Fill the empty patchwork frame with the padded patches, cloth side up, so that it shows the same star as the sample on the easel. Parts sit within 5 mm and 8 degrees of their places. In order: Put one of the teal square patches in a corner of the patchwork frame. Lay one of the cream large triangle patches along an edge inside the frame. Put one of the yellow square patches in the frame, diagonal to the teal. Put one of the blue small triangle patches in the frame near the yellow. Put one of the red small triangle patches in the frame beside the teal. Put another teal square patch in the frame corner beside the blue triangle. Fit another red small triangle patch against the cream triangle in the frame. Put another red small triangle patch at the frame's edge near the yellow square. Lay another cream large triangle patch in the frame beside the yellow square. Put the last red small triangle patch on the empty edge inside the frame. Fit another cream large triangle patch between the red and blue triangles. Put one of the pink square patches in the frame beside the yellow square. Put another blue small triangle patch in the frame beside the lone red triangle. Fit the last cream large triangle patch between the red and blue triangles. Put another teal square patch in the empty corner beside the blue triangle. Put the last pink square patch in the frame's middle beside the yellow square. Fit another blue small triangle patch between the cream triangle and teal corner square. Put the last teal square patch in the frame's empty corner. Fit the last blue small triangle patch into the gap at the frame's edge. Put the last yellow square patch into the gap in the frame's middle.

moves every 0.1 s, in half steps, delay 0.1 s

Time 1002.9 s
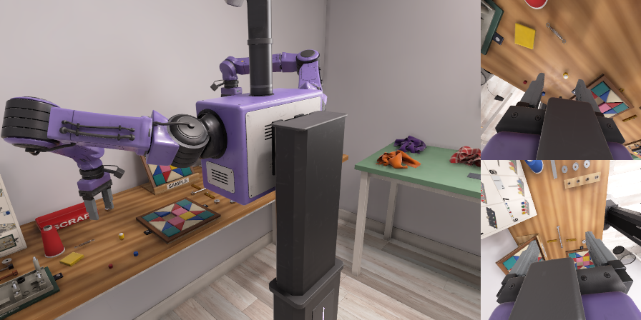C519 R489564586500600500570500428094e568509560 L379616461501600500526499596063e399527388

L408524396499514502500
L428546417498510499500e510544467
L450564440e499528493
L469568464
L483558480
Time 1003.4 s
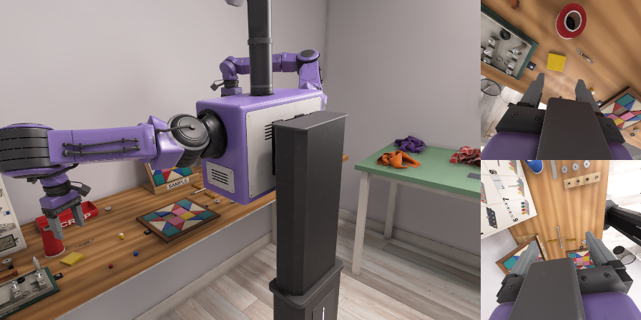C519 R489564586500600500570500428094e568509560 L363622443501600501535499594063e403536376

L491536491
hold
hold
hold
L500502500
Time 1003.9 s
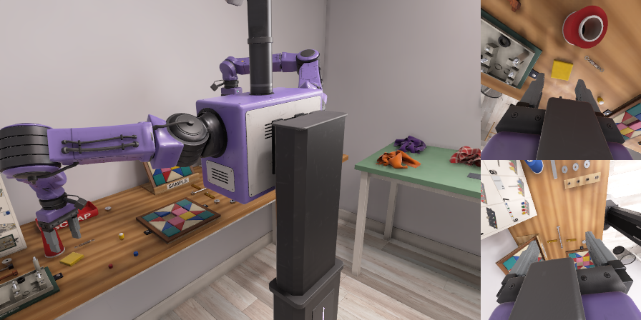C519 R489564586500600500570500428094e568508560 L361629441501600500535500594063e402536378

hold
hold
L502530501499504502500
L503558504499508502500
L504574502499508502500
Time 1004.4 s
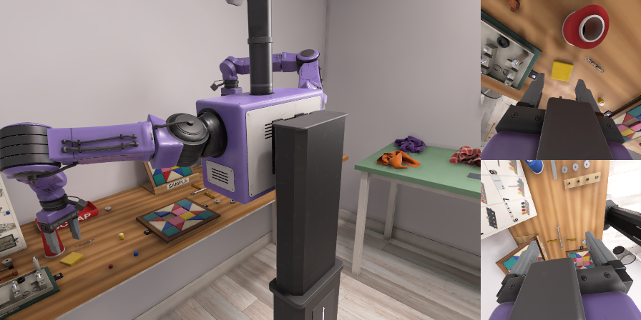C519 R489564586500600500570500428094e568508560 L361631441500600500536500593063e401536379

L501570503
L500552500
L500534500
hold
hold
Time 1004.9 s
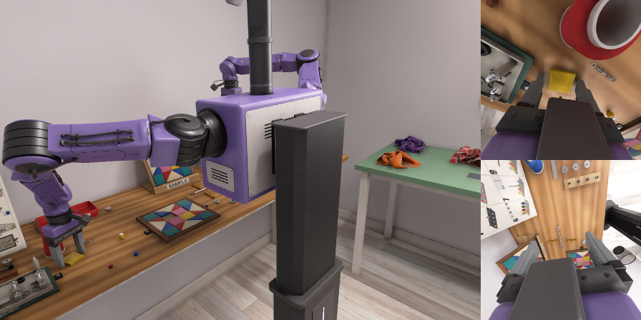C519 R489564586500600500570500428094e568508560 L361643441500600500539500592063e398536386

L500502500
L500500500500500500481
hold
L500500500
L500500500500500500492
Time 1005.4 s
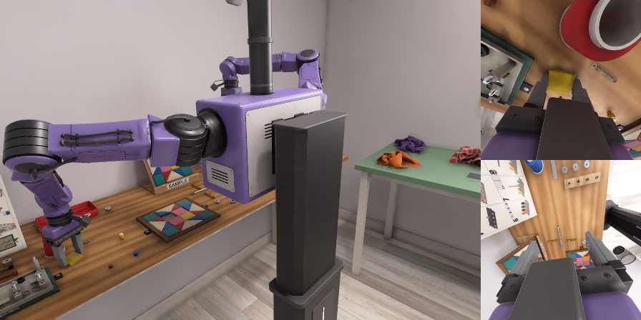C519 R489564586500600500570500428094e568508560 L361643441500600500539500592048e398536387

hold
hold
L502490501
L502474501
L506448505e515498467
L511422508e520496456
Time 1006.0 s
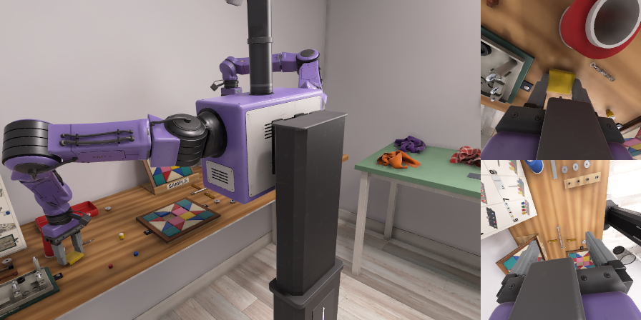C519 R489564586500600500570500428094e568508560 L361641441500600500539500592048e398536386

L519392515501502498500
L528376524
L549388544500506500500
L574414566500510500500
L595448586498516499500e489460535
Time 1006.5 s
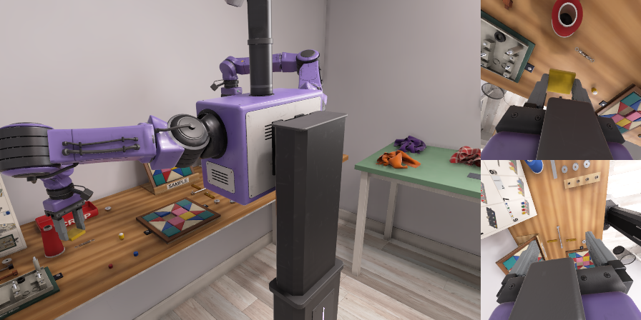C519 R489564586500600500570500428094e568509560 L366621446500600501540499592048e403535377

L608474597498520499500
L614490602499524497500
L618498602501526498500e477450592
L620502603501526498500e480454604
L622506604503526499500e484460613
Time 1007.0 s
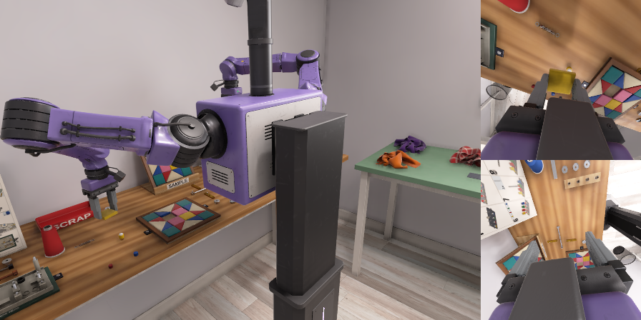C519 R489564586500600500570500428094e568509560 L387616465500600499553501585048e399526388

L620518603503526499500e487470624
L616530603503526499500e492482633
L613546599501524498500e497498640
L608558597501520498500e501514640
L599562587501516498500
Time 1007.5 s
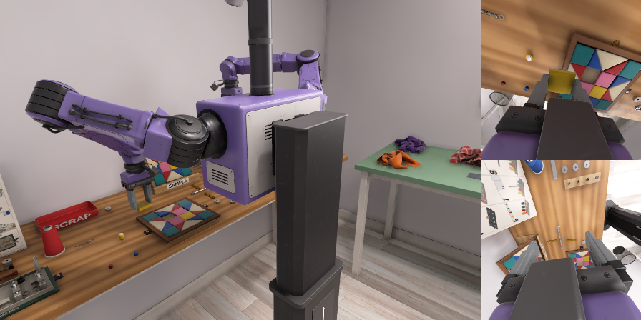C519 R489564586500600500570500428094e568509560 L409621484499600499566501575048e397520412

L586556577503514499500
L569544558
L549532544
L531520527
hold
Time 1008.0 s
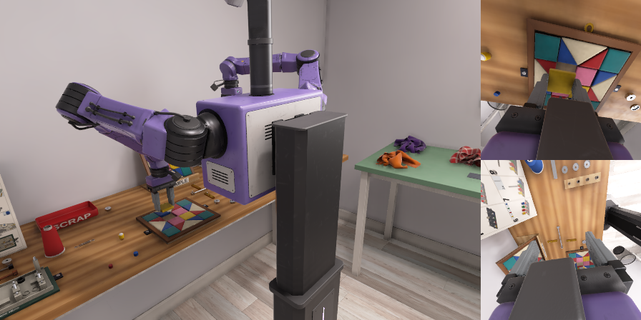C519 R489564586500600500570500428094e568509560 L423630497499600500571501570048e399523434

L506506505
hold
hold
hold
L500520500
L500536500e495528509
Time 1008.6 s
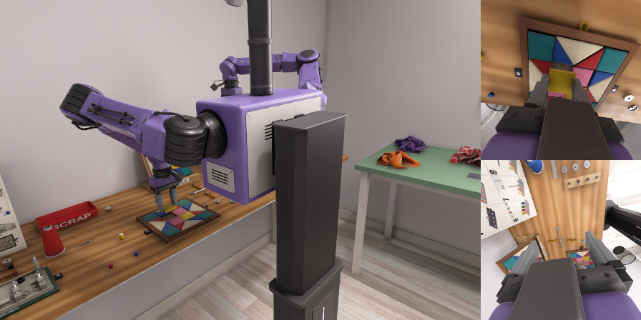C519 R489564586500600500570500428094e568509560 L425632498500600500571500570048e400524437

L501544498499502497500e496532512
L500540500e497528510
L498530499e501520512
L500522500500500500500e499514506
L500514500
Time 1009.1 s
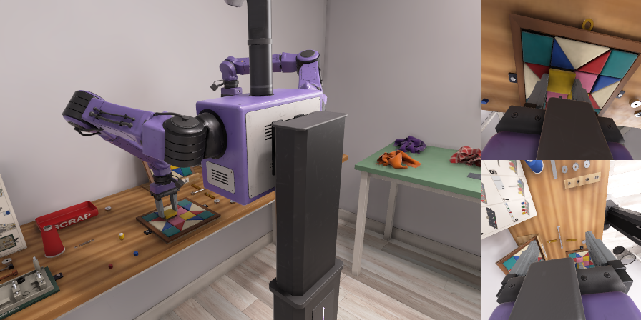C519 R489564586500600500570500428094e568509560 L425638498501600500572500569048e400529439

L500510500
hold
hold
hold
L502504501500500500500
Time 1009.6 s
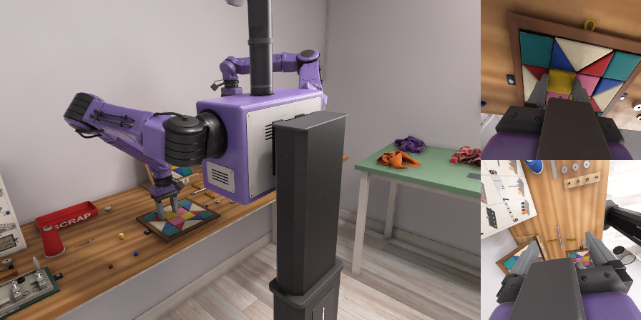C519 R489564586500600500570500428094e568509560 L425640498500600500572500570048e400530440

hold
hold
L501500498
hold
L500500500500500500510
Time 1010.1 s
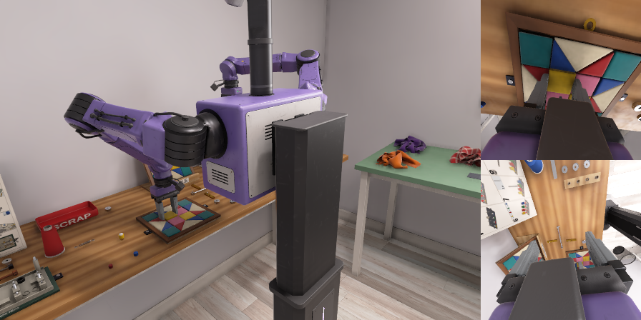C519 R489564586500600500570500428094e568509560 L425640498500600500572500570048e400530440

L500500500500500500504
hold
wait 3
L500490500
L501478498
L508452493
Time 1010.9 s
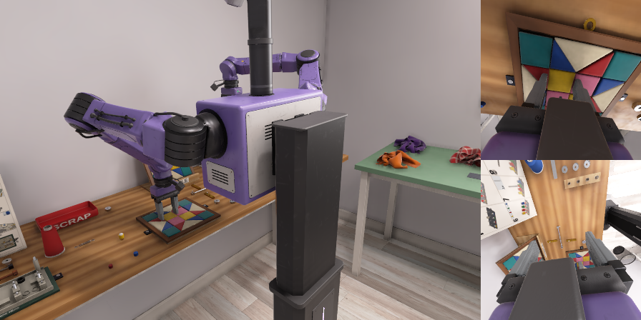C519 R489564586500600500570500428094e568509560 L425640498500600500572500570052e400530440

L519428485500500500540e501452469
L535402476500500500540e505436460
L550384465500500500534e510426451
L561374457e516418447
L565370453e521418443
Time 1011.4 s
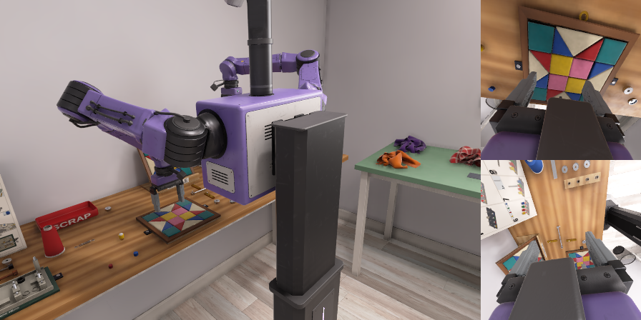C519 R489564586500600500570500428094e568509560 L429626495500600501572499569092e400520434

L568370452e526420441
L568370452e528426438
L568372452e531430435
L565374453e534436434
L559384456e534446439
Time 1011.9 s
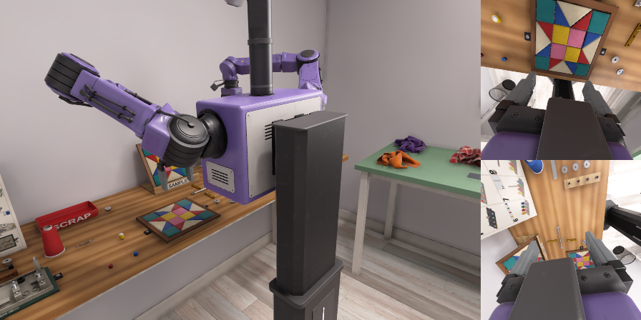C519 R489564586500600500570500428094e568509560 L442601486500600501572499569094e405505422

L553398462e532456447
L543418470e526468459
L532440478
L519464485
L508482493
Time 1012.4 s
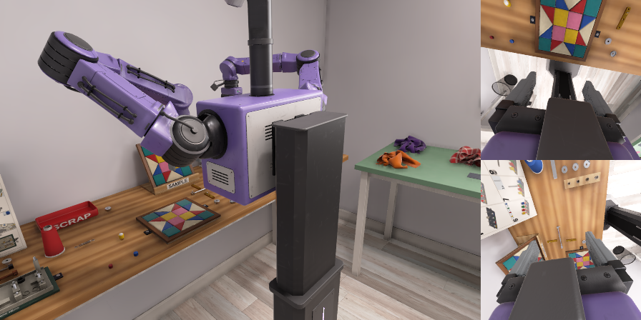C519 R489564586500600500570500428094e568509560 L451582479500600501572500569094e411496412

hold
hold
hold
hold
hold
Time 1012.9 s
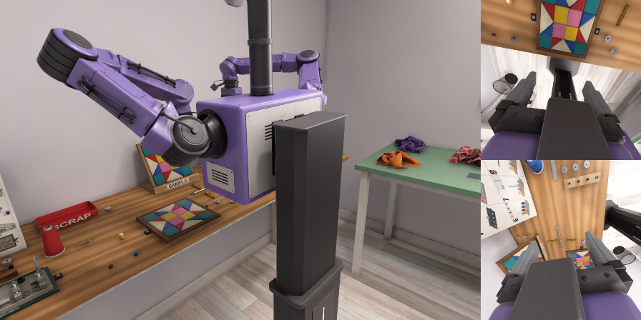C519 R489564586500600500570500428094e568509560 L452580478500600500572500569094e411496411

hold
hold
hold
hold
hold
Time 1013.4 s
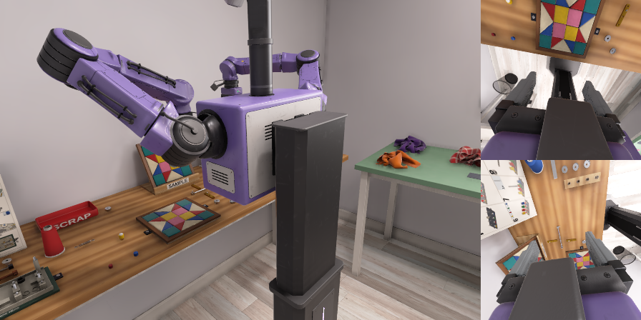C519 R489564586500600500570500428094e568509560 L452580478500600500572500569094e411496411

done
